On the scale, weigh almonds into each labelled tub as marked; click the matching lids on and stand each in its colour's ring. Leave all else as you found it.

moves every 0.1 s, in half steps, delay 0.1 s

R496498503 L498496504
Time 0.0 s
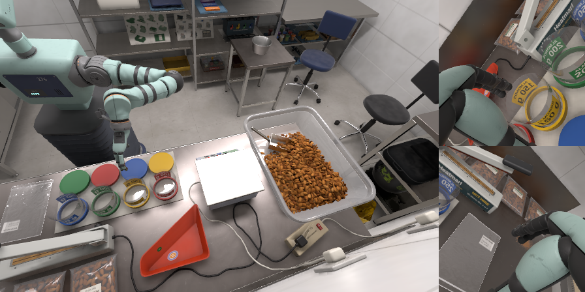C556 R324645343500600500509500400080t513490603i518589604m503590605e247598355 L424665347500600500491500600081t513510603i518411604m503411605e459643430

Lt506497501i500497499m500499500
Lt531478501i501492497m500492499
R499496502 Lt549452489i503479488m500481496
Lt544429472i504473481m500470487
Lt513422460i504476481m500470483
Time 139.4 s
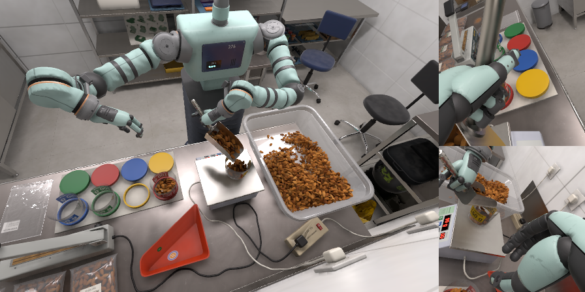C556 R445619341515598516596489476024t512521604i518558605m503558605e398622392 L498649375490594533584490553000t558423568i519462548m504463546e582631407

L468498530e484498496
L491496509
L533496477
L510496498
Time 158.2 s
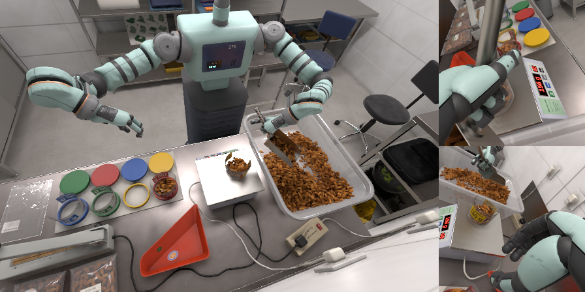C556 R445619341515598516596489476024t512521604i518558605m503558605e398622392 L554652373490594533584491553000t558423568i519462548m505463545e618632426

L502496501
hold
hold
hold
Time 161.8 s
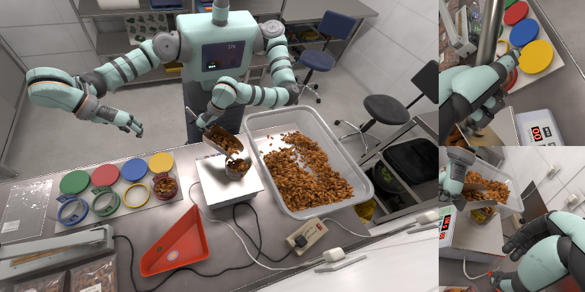C556 R445619341515598516596489476024t512521604i518558605m503558605e398622392 L497658376512598516581481556000t558423568i519462548m505463545e577631406

L512466495521500525500
L508470498519500524500
L501482503510500515500
L495492509
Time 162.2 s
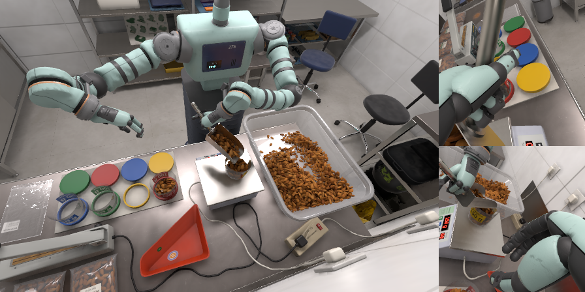C556 R445619341515598516596489476024t512521604i518558605m503558605e398622392 L498651375493595531584489553000t558423568i519462548m505463545e581634407

L487496516
L484496517
L515496492
L542496472
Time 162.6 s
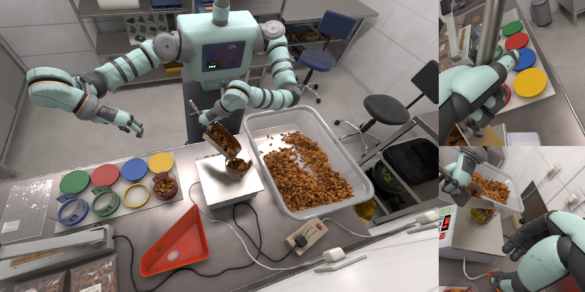C556 R445619341515598516596489476024t512521604i518558605m503558605e398622392 L496651377491594532584490553000t558423568i519462548m505463545e580634407

L511496497e497504501
L465496531
L462496532
hold
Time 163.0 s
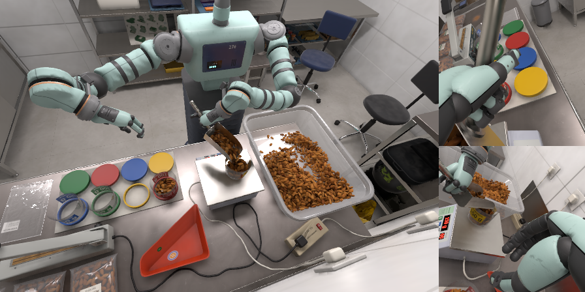C556 R445619341515598516596489476024t512521604i518558605m503558605e398622392 L496651377491594532584490553000t558423568i519462548m505463545e580635407

hold
L504496502
hold
hold
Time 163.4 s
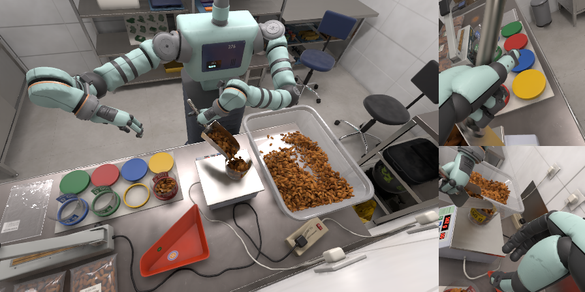C556 R445619341515598516596489476024t512521604i518558605m503558605e398622392 L495651378491594532584489553000t558423568i519462548m505463545e579635407

L503496504
hold
hold
hold
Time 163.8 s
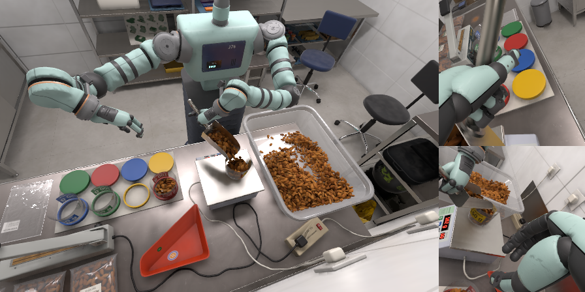C556 R445619341515598516596489476024t512521604i518558605m503558605e398622392 L495651378491594532584489553000t558423568i519462548m505463545e579635407

hold
L534496479
L553496465
L512494495
L462496532
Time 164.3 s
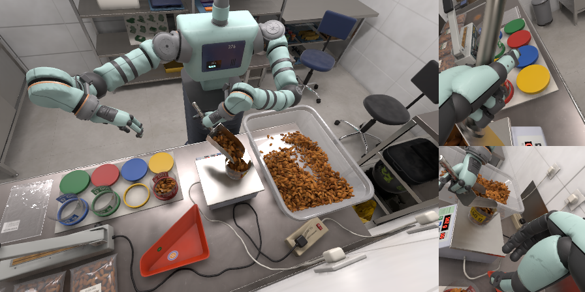C556 R445619341515598516596489476024t512521604i518558605m503558605e398622392 L500651374491594532584490553000t558423568i519462548m505463545e582634407

L462496534
hold
hold
hold
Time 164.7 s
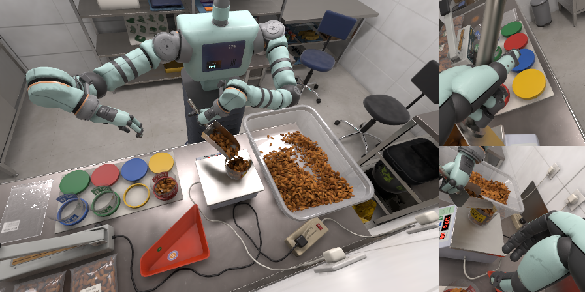C556 R445619341515598516596489476024t512521604i518558605m503558605e398622392 L495651378492594532584489553000t558423568i519462548m505463545e579634407

L504496502
hold
hold
L526504485496500495500
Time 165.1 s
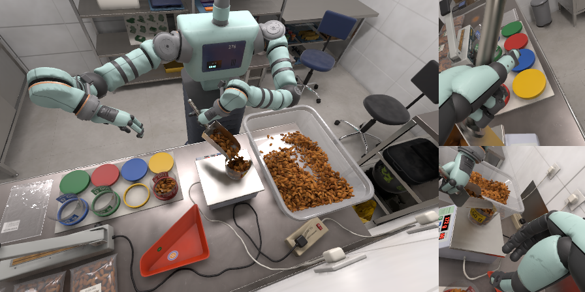C556 R445619341515598516596489476024t512521604i518558605m503558605e398622392 L495651378491594532584490553000t558423568i519462548m505463545e579634407

L544512469493500492500
L512508495495500493500e496504500
L469500529
L465496531
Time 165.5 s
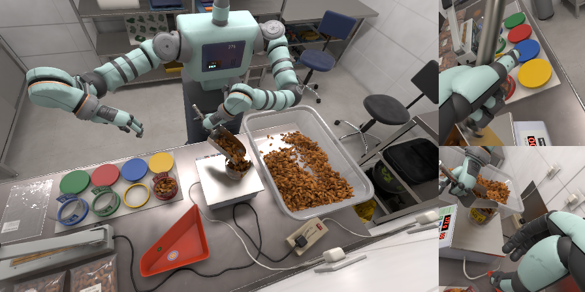C556 R445619341515598516596489476024t512521604i518558605m503558605e398622392 L499653374495595530584488553000t558423568i519462548m505463545e581635407

hold
hold
hold
hold
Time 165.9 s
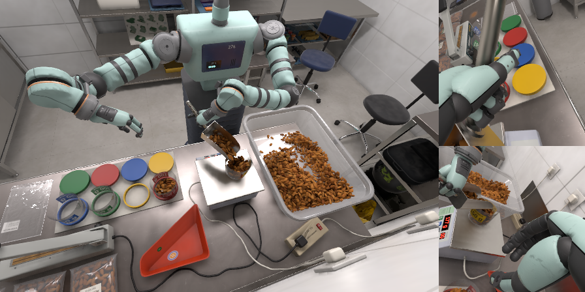C556 R445619341515598516596489476024t512521604i518558605m503558605e398622392 L494653378496595530584487553000t558423568i519462548m505463545e578634407

hold
hold
Rt500499500i500501500m500501500 L498508504489500487500
L500522504480500474500
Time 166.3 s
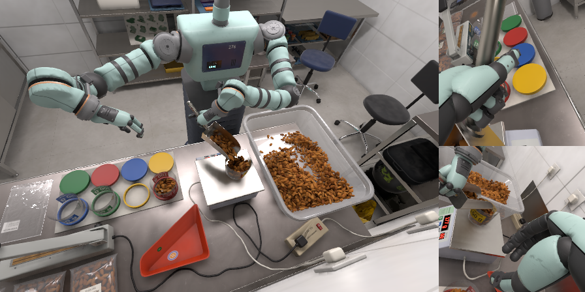C556 R445619341515598516596489476024t512521604i518558605m503558605e398622392 L495653378495595530584487553000t558423568i519462548m505463545e579635407

L500526504476500469500
L501526503475500471500
L507524504477500472500
R509500505 L517518507479498475500
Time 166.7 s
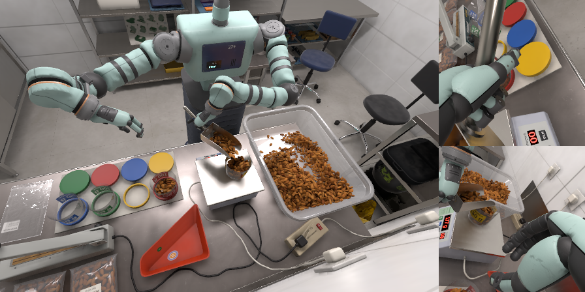C556 R445619341515598516596489476026t512520604i518558605m503559605e398622392 L495659377516598514580479556000t558423568i519462548m505463545e576630405

R541514513495512497500 L543506509488494484500
R573528521489524494500 L569492512497490494500e554498509
R589534525486528492500 L582484512500488500500
R591536526486528492500e526580507 L585482511500486500500
